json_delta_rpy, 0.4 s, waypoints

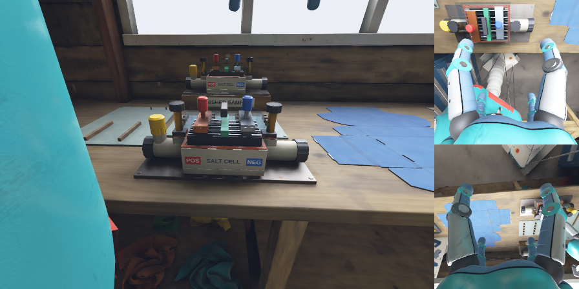R 418 29 359, 0 0 -100, 0 100 0, 126, tips 0 -73 123, 72 0 123, 0 72 123, -72 0 123. L 338 222 263, 0 0 -100, 100 8 0, 126, tips 0 73 123, 72 0 123, 0 -72 123, -73 0 123. Base. Head 53 28. Camera 133 72 204, 54 70 -47, 79 -61 0

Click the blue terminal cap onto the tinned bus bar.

{"done": true}
